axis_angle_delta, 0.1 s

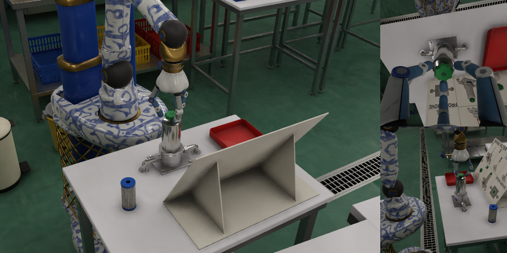R 422 -82 179, 0 0 -100, 80 60 0, 48, tips 0 -32 146, 27 16 146, -27 16 147. Camera 1206 -857 887, -56 61 -56, 72 69 4

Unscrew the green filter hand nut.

position: 0.0 0.0 0.0; rotation: 0.00 0.02 -1.00 29.0; thumb: 0.0 0.0 0.0; index: 0.0 0.0 0.0; middle: 0.0 0.0 0.0
